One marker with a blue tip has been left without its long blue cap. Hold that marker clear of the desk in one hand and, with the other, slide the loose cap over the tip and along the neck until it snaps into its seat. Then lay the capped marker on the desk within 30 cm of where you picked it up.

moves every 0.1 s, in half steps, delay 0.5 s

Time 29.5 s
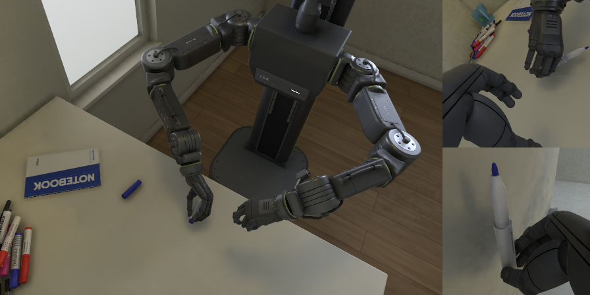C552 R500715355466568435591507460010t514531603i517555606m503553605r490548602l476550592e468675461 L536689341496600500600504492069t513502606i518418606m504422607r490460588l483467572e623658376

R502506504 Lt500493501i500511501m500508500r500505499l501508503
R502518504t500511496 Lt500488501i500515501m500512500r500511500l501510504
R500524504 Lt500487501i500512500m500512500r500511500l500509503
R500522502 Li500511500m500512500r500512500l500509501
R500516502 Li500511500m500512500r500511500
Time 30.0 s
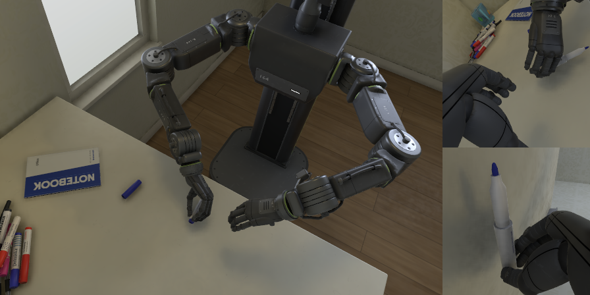C552 R500715355466568435591507460010t514531603i517555606m503553605r490548602l476550592e468675461 L536689341496600500600504492081t512511603i518412604m503411605r489413603l476415587e623658376

R502512502 Lt500497498i500505500m500511500r500509500l500505500
Lt500492500i500504500m500505500l500503500
R500504502t501509497i500491498m500499500 Lt500499500m500501500
Rt500504499i500496499 Lt500494500i500506500m500502500l500502500
Rt500499500i500501500m500501500 Lt500498500i500501500m500502500
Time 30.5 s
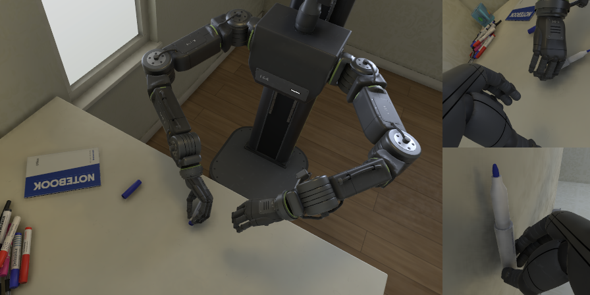C552 R500719355466568435591507460010t513531603i517555606m503553605r490548602l476550592e468677461 L536689341496600500600504492053t513496605i517432605m504429605r489430602l477430592e623658376

Rt500499500r500501500l500501500 Lt500496500
Rt500499500i500502500m500502500r500503500l500503500 Li500499500
Rt500499500i500503500m500503500r500504500l500504500 Lt501491499i500504499m500502499
Rt500495500i500506500m500505500r500506500l500506500 Lt500497500i500499500m499500500
R502500502t500491500i500507500r500509500l500509500 Li500499500m500499500
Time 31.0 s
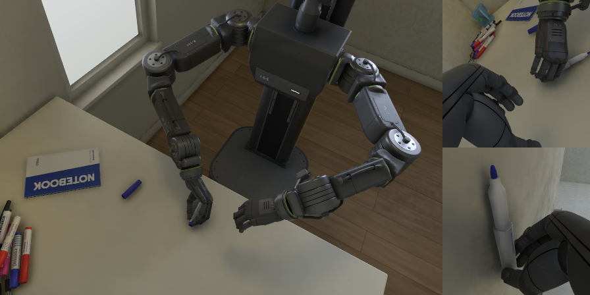C552 R500720356466568435591507460011t513530604i517555606m503553606r490548602l476550592e468678461 L536689341496600500600504492041t513490605i517438605m504435605r489435603l477434592e623658376

Ri501507500r500508500 Lm500499500
Rt500495501 Li500499500
Rt500497501i502505500m500501500r500503500l501503500
R500488502t500493501i502510500m500506500r500507500l501507500
R500472502t500489500i502516500m500511500r500511500l501509500
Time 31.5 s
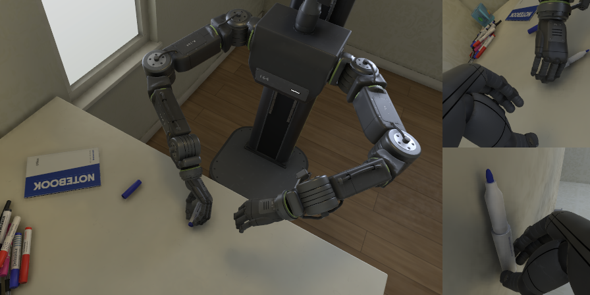C552 R500720356466568435591507460021t512525604i517558605m503558605r490554602l476556592e468678461 L536689341496600500600504492036t513485605i517437605m503436605r489435603l477434592e623658376

R496452504502502500500
R491436507506504495500i499502500l500505500
R469432515513506489500i499496500
R446432524518510482500i499495500 L500498504
R421444536522512480500l500501500e479468528 L487502513
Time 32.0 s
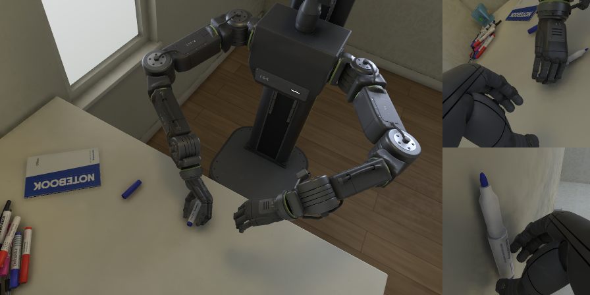C552 R500719356466568435591507460039t512515605i519569605m503564606r490565603l477566592e468677461 L536689341496600500600504492037t513485605i517436605m503436605r489435603l477434592e623658376

R406456546522512480500e477478532 L470506525
R395470551520510480500i500499500e476486541 L450514541500498500500
R391482553520510482500 L435520551500496500500
R391490553518510484500 L422528562500496500500e454500503
R391496553518510484500 L414534567500494500500
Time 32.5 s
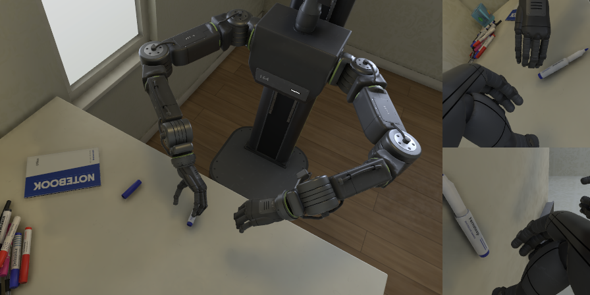C552 R492705359469577444589503455049t512509604i518571605m503570606r490570602l477572592e465670465 L536690341496600500600504492037t513485605i517436605m503436605r489435603l477434592e623658376

R397504551517508484500 L416540567500494500500
R406512546517508484500 L424544562500494500500
R427516535517508486500 L444548546500494500500
R450518523517508486500 L463546532500494502500
R475514513513506491500 L482534518
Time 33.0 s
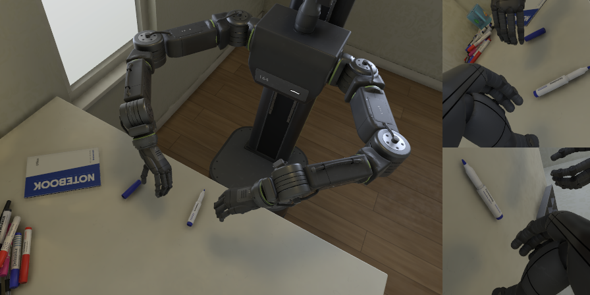C552 R468702371477588459585498448049t512509604i518570605m503570606r490570602l477572592e460668473 L521695352497600500600503495037t513485605i517436605m503436605r489435603l477434592e614658376

L495518509
R500500502502502500500
R502498502
hold
hold
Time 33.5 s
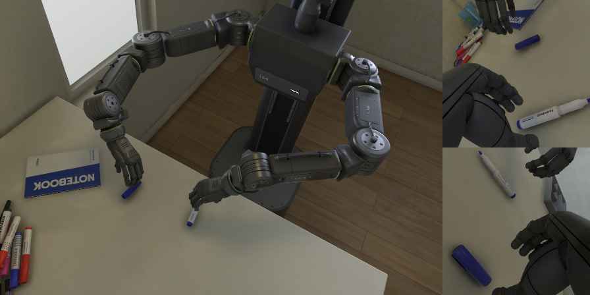C552 R452705379486595471582494443049t512509604i518570605m503570606r490570602l477572592e460669473 L508705362497600500600503499037t513485605i517436605m503436605r489435603l477434592e606662377

hold
hold
L504498500
R504498500
hold
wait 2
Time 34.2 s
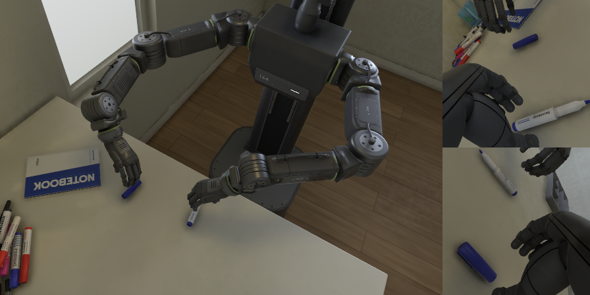C552 R452706379486595472582495442049t512509604i518570605m503570606r490570602l477572592e460669473 L508706362496600500600504499037t513485605i517436605m503436605r489435603l477434592e606662377

hold
Rt500499501i500502501
Rt500493501i501508501m501504500r500492499l500496500
Rt500487500i501513500m501511500r501473486l502480497
Rt501484498i502513499m502517500r502464465l505463481
Rt501487498i501512498m502515499r502474458l505466464
Rr501489470l502482463
Rl501496478
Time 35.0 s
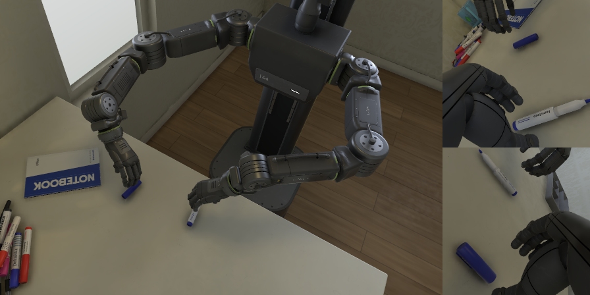C552 R452706379486595472582495442052t512507605i518573606m503571606r490569602l477571592e460669473 L508706362496600500600504499037t513485605i517436605m503436605r489435603l477434592e606662377

Rt500499500r500500498
Rr500501497l500500497
Ri500499500m500498500r500501497
R506504501498500502500t500506501i500490501m500493500 L496500496500498500500
R510510499496500504500t500511501i500485501m500487500 L487504489498496500500
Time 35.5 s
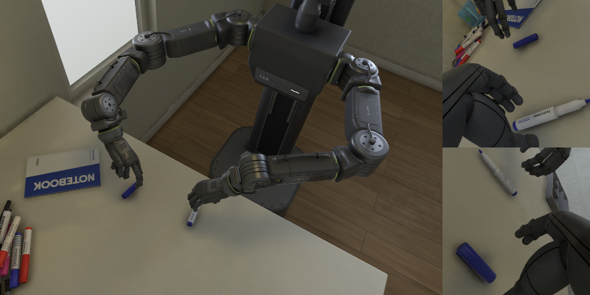C552 R452706379486595472582495442080t513490603i520589604m506589605r491533559l482532553e460669473 L508706362496600500600504499037t513485605i517436605m503436605r489435603l477434592e606662377

R514518497492500505500t500511501i500486501m500487501 L478510480498494500500
R514524497491500507500t500512500i500488500m500487500 L473514475500492500500
R512530499489502507500t500512500i500489500m500488500 L471522475500490500500
R510536501491502507500t500513500i500496500m500490500 L472530477500486500500
R508536501t499506500i500495500m500495500 L476536480498488500500e465512514
R506534501496500502500t500504500m500497500e502514500 L484538485498490500500
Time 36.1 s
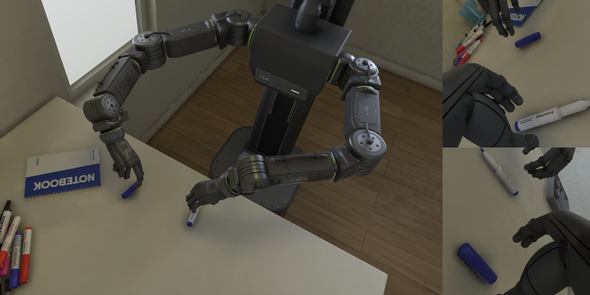C552 R453708379484594470582495442065t513499605i519575605m506578605r491534556l482532550e460670474 L506707360496600500600504501037t513485605i517436605m503436605r489435603l477434592e603663378

R504528500t499500500i500499500m500499500e504510496 L493536493
R502524500t500506499i500498499m500496499r500500499l501501499e503508494 L498534498
R502520500t500502500i500499500m500499500l501500500 L500530500
R502516502t500504500i500497500m500498500 L502522500
R504510502t500499500i501500500m500502500 L504512502
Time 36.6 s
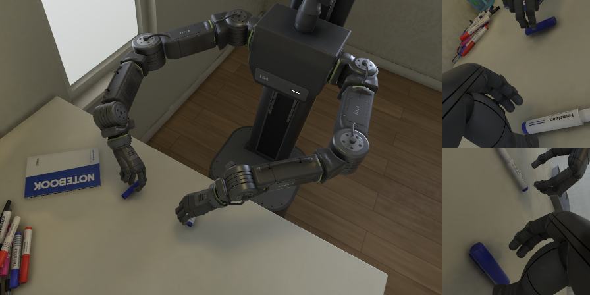C552 R455715378480591465581495442040t513512605i519565605m506565605r491534556l482532550e459675477 L500714355497600500599503510037t513485605i517436605m503436605r489435603l477434592e595665380

Rt500499500m500501500 L504506502
hold
R502498502i500501500
hold
hold
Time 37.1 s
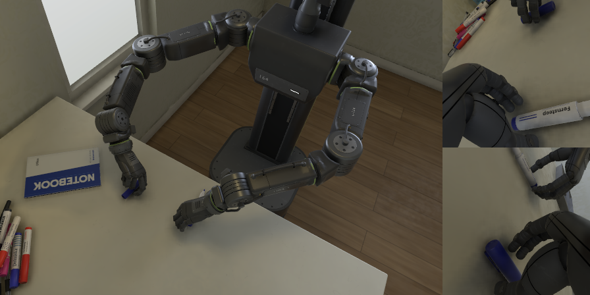C552 R455720378480591464581495442034t512516604i520563605m506563605r492534555l482533550e459676477 L499720354497600499599503510037t513485605i517436605m503436605r489435603l477434592e594669381

hold
L502500504
L504502504
L504504504
L502504502
L502504502
L502498502
hold
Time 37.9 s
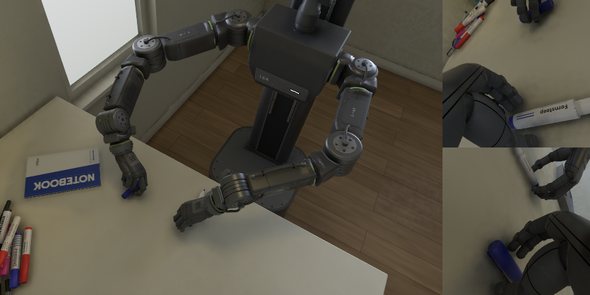C552 R455720378480591464581495442037t512515604i520564605m506564605r492534555l482533550e459676477 L499721355497600499599503510037t513485605i517436605m503436605r489435603l477434592e594669381

hold
hold
hold
hold
Rt500501500 Lt500499500r500501500l500501500
Rt500502500 L502500502t500498500i500501500r500503500l500503500
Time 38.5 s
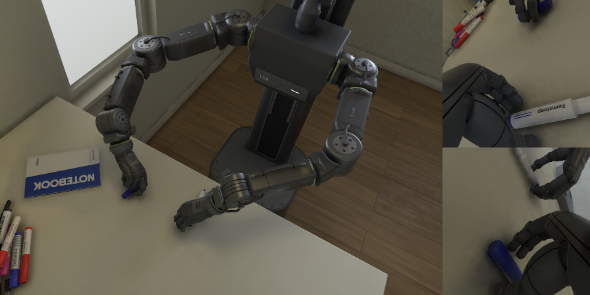C552 R455720378480591464581495442037t512515604i520564605m506564605r492534555l482533550e459676477 L500721355497600499599503510037t512486605i517436605m503436605r489435603l477434592e594669381

R502500502t501507499i500498500m500497500r500500499l500500499 L502502502t501493499i500503500m500501500r500506500l500505500
Rt500504500i500496500m500496500r500500501l500501500 Lt501488498i500506499m500503500l500505500
Rt500504500m500496500 L502502500t501484497i500508499m500504500r500504500
Rt500503500i500496500m500496500r500500501 Lt501486497i500507499m500505499r500503500l500503500
Rt500503500i500496500m500496500 Lt501490498i500506499m500505499r500504500l500504500
Rt500503500i500496500m500496500l500499500 Lt500494498i500505499m500505499r500505500l500505500
Rt500503500i500496500m500496500 Li500505499
Rt500503500i500496500m500496500 Lt500494498i500506499r500503500
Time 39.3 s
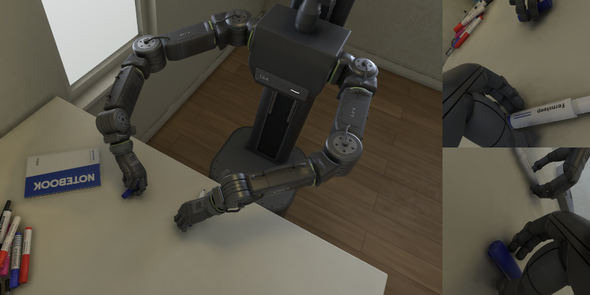C552 R455721378480591464581495442029t513520604i520561605m506560605r492534556l482533550e459676477 L500721355497600499599503510023t513476603i517441605m503438605r489441603l477439592e594669381

Rt500503500i500496500m500496500 Lm500503500l500502500
Rt500503500i500495500m500496500 Lt500493498
Rt500503500i500495500m500495500 Lt500492498m500503500r500501500
Rt500498500i500495500m500501500 Li500506499m500504500r500502500l501501500
Ri500494500m500501500 Lm500504499
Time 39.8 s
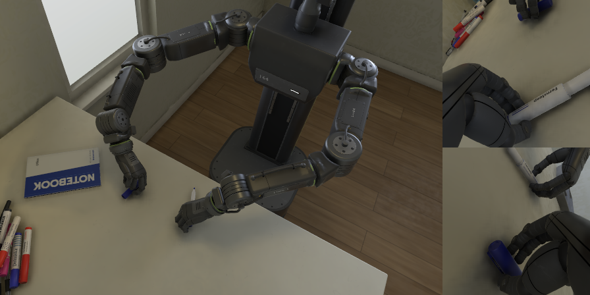C552 R455720378480591464581495442018t513524604i520557605m506554605r492534556l482532550e459676477 L500721354497600499599503510014t514470602i518445604m503442604r489447603l476445592e594669381

Ri500494500 Lt500491498m500505499l500502500
Ri500493499 L502500502t500490497i499507498r500501500
Ri500492499 Lr500501500
Rt500505499i499496498m500498499
Rt501512497i499495498m499495498r500500498l500501498
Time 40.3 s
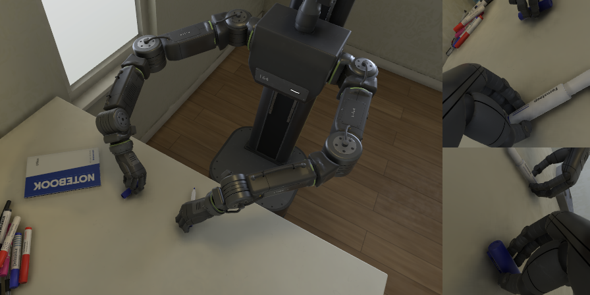C552 R455720378480591464581495442017t513524604i520553606m506553605r492534556l482532550e459676477 L500721354497600499599503511013t514470603i518446605m503443605r489449603l477446592e594669381

Rt502517495i498493497m499493497l501500498
Rr500500497
Ri498492497l501500498
Rt502514496i498491497r500500498
Rr500500498l501500498
